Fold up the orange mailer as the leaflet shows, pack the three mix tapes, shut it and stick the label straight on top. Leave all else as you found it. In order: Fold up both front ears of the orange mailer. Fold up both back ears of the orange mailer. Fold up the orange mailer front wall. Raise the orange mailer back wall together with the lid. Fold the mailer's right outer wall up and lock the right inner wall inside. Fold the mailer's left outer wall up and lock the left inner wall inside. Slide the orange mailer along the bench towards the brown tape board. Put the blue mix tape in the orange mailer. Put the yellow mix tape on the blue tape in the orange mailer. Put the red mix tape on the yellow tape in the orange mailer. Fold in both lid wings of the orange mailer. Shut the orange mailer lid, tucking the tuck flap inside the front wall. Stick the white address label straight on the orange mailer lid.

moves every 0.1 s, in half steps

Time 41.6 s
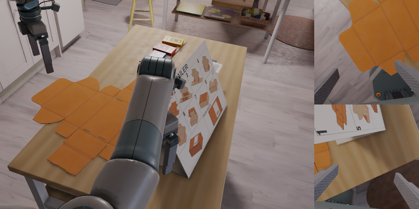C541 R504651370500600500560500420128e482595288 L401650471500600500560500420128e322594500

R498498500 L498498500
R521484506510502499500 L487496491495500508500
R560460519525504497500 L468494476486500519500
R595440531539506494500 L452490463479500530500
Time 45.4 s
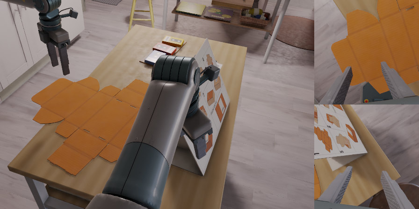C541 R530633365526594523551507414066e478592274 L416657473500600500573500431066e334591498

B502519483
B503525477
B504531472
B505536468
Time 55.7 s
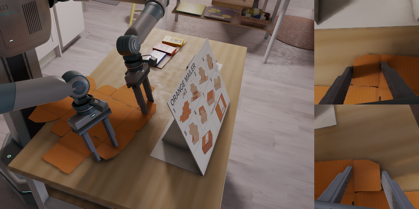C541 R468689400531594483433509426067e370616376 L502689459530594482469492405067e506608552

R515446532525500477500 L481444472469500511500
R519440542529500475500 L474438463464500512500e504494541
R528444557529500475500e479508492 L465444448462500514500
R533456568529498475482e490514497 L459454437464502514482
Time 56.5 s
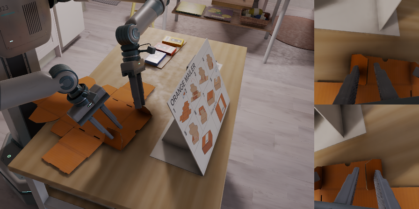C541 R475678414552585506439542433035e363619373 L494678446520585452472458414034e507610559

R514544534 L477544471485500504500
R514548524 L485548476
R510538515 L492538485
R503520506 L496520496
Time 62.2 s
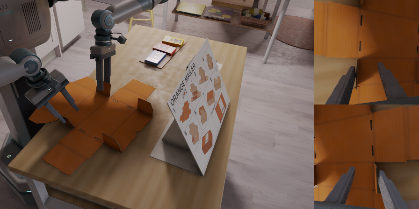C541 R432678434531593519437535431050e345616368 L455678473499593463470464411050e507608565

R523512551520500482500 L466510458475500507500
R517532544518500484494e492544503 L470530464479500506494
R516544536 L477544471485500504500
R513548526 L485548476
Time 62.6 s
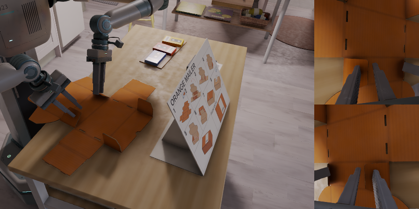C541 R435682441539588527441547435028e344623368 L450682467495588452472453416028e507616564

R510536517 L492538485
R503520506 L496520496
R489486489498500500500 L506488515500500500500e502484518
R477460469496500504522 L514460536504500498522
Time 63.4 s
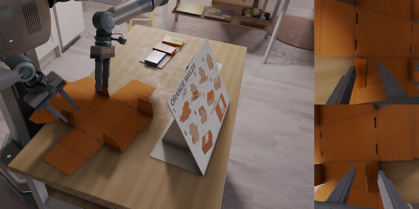C541 R431679434535591523437541434050e340619367 L454678474497591458473458413050e507611570

R495452489510538519500 L511418495510472517500
R505454494514542520500 L511428469510464523500e497450474
R517464494516546518500 L518456444509460525500
R527474493518546518500e534480506 L524482426509460525500
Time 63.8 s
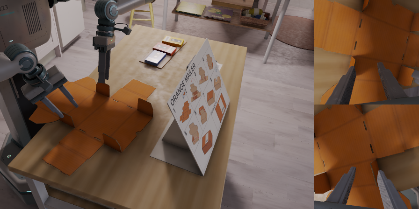C541 R431673432531593522423538449050e343614367 L456668472495592462489461408050e507602567

R533490490518548518500 L527504416507460525500
R537500490518546520500 L528514413507458525500
R539508490516546520500 L528516413505458525500
R539512490516546518460 L528516413507458525534
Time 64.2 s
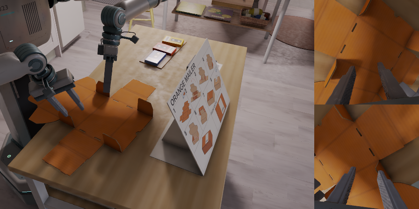C541 R437671430526594524408531478050e349612368 L461668457489593465519467407050e506604557

R537516492516548518460 L530516411505458525500
R535522492516548518460 L528516411507458525500
R531528493516548518486 L528516411505458525500
R525534495518548518500 L528516411505458525500
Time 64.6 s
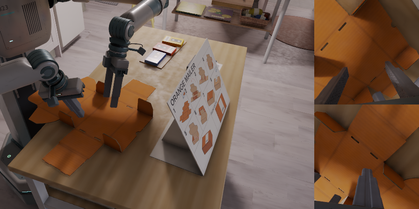C541 R443675429523594526403522505000e354614370 L466671443484592466543476413084e505608546

R516538498518548518500 L530516411505458525500e485524432
R510542499518548518500 L530516411505460525500e482520430
R504544500516546518500 L528516411507460525500
R500544502516546518500 L528518411507458525500
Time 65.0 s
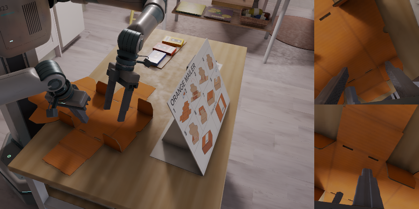C541 R446681428520593530406510532000e356618371 L471674428478591465565487425084e502611536

R498544502513538513500 L526526414507458525500
R498544504511530511500e500522502 L525538422505458525500
R500544502 L518554442506462523500
R500542502504510504500 L512562461504466519500
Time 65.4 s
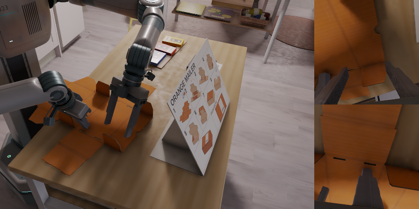C541 R446688428519593532413501549000e356622371 L475680415473589464581500441084e499617525

R500532504 L506560479503478512500
L503552490
L502536496
hold
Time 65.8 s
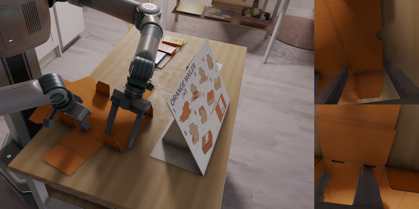C541 R446689428519593532414500551000e356623371 L476688413472588462586505449084e497623523

R498524504
hold
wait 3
L504500502
hold
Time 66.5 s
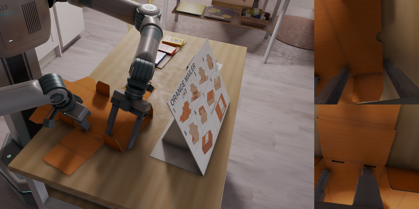C541 R446689428519593532414500551000e356623371 L476689413472588462586505449084e497623523

hold
hold
L493500507500498500500
L485500512
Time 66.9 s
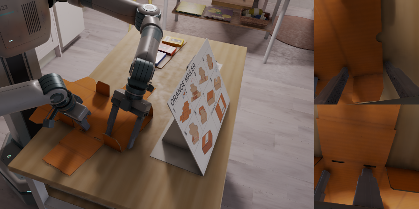C541 R446689428519593532414500551000e356623371 L476689413472588462586505449084e497623523

L485498512
L489496509
L491490505
L491480507
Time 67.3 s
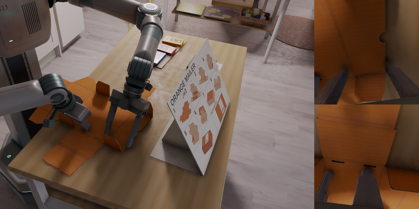C541 R446689428519593533414500551000e356623371 L475689414473588461586504450085e498623525

L489468507
L485458510
L481452512
L476452514
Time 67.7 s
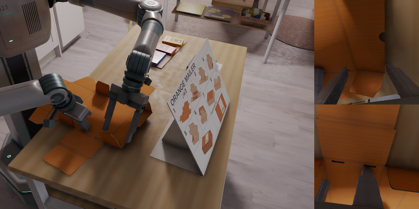C541 R446689428519593533414500551000e356623371 L474683415474588461587504450086e499620526

L476464514
L483480508
L504502496
L522522486
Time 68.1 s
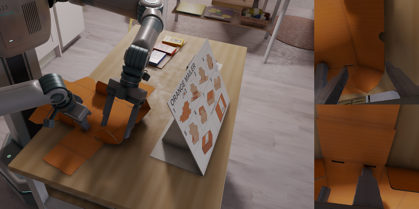C541 R446689428519593532414500551000e356623371 L473680415474588461586504450084e499617526

L526546483
L524560486
L511552493
L504532498
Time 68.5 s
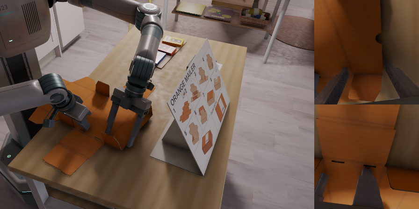C541 R446689428519593532414500551000e356623371 L476688413472588462586505450084e497622524

L502512500
hold
hold
hold
L491498507502498504500
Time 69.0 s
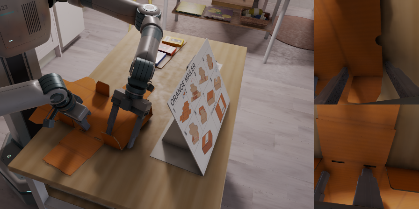C541 R446689428519593532414500551000e356623371 L477689413472588462586505450084e497623524

L485494512505498509500
L484482514508498515500
L489466509512500519492
L489450509514500524500
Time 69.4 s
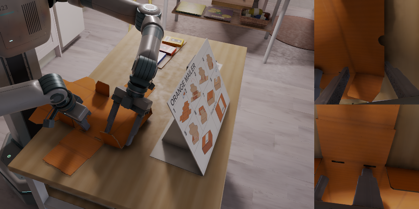C541 R446689428519593533414500551000e356623371 L475686414468588464586511451079e497623523

L483440512514502524473
L476444515507500513500
R500524502 L461464522502502500476
L459480524494502485500e514474524
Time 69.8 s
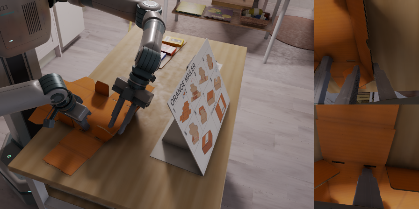C541 R446689428519593533414500551000e356623371 L473677416463586467586518452031e497619523

L461496522488502477487e516470534
L470504517487502474500e513478528
L476518514488502479500e510492523
L487540507e503514510
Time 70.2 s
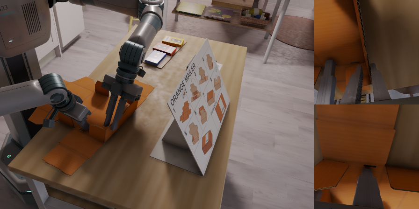C541 R446689428519593532414500551000e356623371 L468678418474588461587504451018e500615528

L494558503498502496500e498530500
L500552502e496530496
L500534500
hold
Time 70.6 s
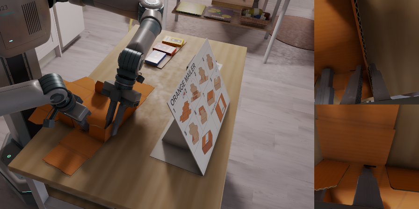C541 R446689428519593533414500551000e356623371 L468685418474588461587503450018e500619528

L498506502500500500482
hold
hold
hold
R498520502
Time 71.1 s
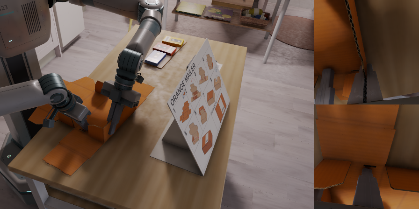C541 R446689428519593532414500551000e356623371 L468685418474588461587503451002e500619528

R494502497495498506500
R487480487493494513500
R463462454487492525500
R440450427486492535500
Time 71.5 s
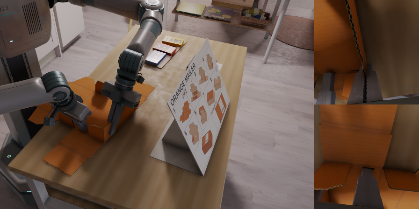C541 R443687424511595529413495549000e358620371 L468685418473588461587505451002e500619528

R416460444483492540500 L502502500
R403482485483492544540
R400498529485494547540e541468513
R410504552485496545540
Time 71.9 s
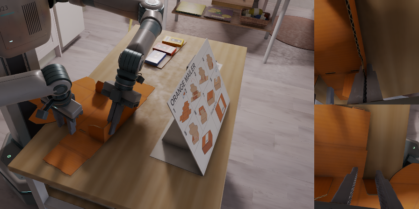C541 R428684422488597521414479547052e359613371 L468685418474588461587504450002e500619528

R437504545490498533540
R464502530494498519536
R485500512
hold
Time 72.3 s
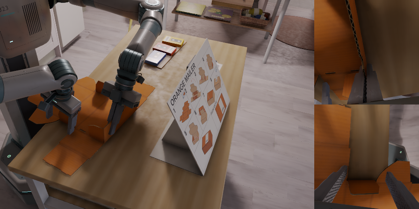C541 R422684426476596517417471547088e364611373 L468685418474588461587504450002e500619528

hold
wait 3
R500500504
R502500504
hold
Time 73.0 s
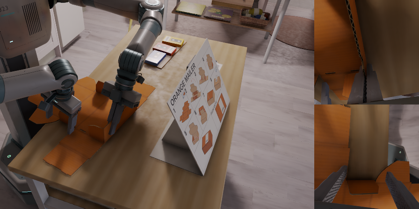C541 R422684426476596517417471547088e365611373 L468685418474588461587504450002e500619528

hold
R500500502
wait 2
R514502522498500504500
R528506539495500506500
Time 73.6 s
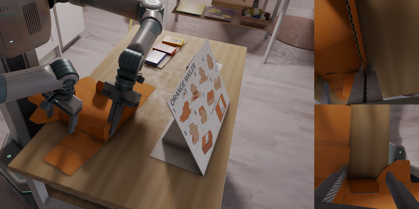C541 R423685428475595517417470547088e366611374 L468685418474588461587504450002e500619528

R532508538
R526508519498500504500
R518500502500500504500
R517492492
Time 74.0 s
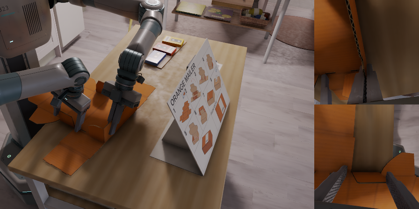C541 R428686431473595516418469547088e373612377 L468685418474588461587504450002e500619528

R519480490500500500500
R526470487497500494500
R532464483493500489500
R536460480492500483491
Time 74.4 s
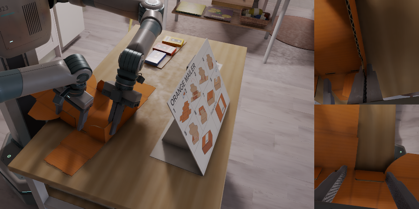C541 R431681429474596514417471547088e374610378 L469685418475588460587502451002e500619529

R539458478488500477500
R543460475483500470490
R541466474483500470500
R545474473481502470500
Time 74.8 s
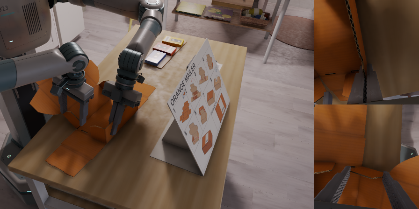C541 R436675426486599508414484548073e373605378 L470685418476588459588501452002e500619529

R545484473483502472500
R547492473485502472500
R547502471489500473503
R547510471495500475500
